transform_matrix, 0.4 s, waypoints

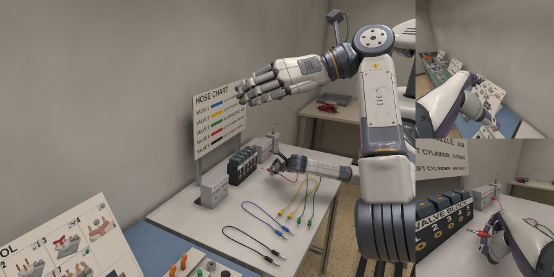R 566 -228 59, 61 0 -79, 26 -94 20, 2, tips 18 34 106, 19 57 108, 7 45 63, -10 42 56, -22 42 51. L 341 434 615, 73 -16 -67, -41 -88 -24, 96, tips 15 12 123, 21 -106 124, 4 -106 125, -13 -107 122, -28 -104 102. Base. Camera 72 1041 773, 52 -77 -37, -83 -56 -1
right matrix: 0.747 0.262 0.612 0.566 0.330 -0.944 0.000 -0.228 0.577 0.202 -0.791 0.059; gripper: 0.002; thumb: 0.018 0.034 0.106; index: 0.019 0.057 0.108; middle: 0.007 0.045 0.063; ring: -0.010 0.042 0.056; little: -0.022 0.042 0.051
left matrix: 0.548 -0.411 0.729 0.341 -0.451 -0.879 -0.157 0.434 0.705 -0.243 -0.667 0.615; gripper: 0.096; thumb: 0.015 0.012 0.123; index: 0.021 -0.106 0.124; middle: 0.004 -0.106 0.125; ring: -0.013 -0.107 0.122; little: -0.028 -0.104 0.102
base: 0.000 0.000 0.000

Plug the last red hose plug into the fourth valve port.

right matrix: 0.887 -0.041 0.459 0.607 0.066 -0.974 -0.215 -0.254 0.457 0.221 -0.862 0.040; gripper: 0.000; thumb: 0.019 0.043 0.102; index: 0.020 0.049 0.103; middle: 0.007 0.044 0.063; ring: -0.010 0.044 0.056; little: -0.021 0.041 0.051
left matrix: 0.548 -0.412 0.728 0.342 -0.451 -0.879 -0.157 0.434 0.704 -0.242 -0.667 0.615
